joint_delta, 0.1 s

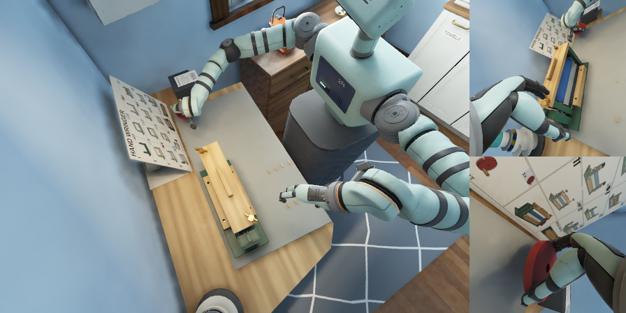R joints 78 43 -71 67 79 -122 108, 622 -324 63, -30 -44 -85, 80 -60 3, 81, tips 13 -12 103, 18 90 104, 3 88 105. L joints 67 101 -33 112 138 -80 18, 452 313 315, 0 -1 -100, -76 64 -1, 70, tips 13 2 105, 18 -81 106, 4 -81 106. Torso joints 216. Base. Camera 642 394 875, -14 -43 -89, -91 42 -6

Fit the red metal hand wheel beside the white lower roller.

R507504505504511486501493t500525504i499483504m501490501 L500499500500499500500499t500500500i500500500m500500500 B500500500
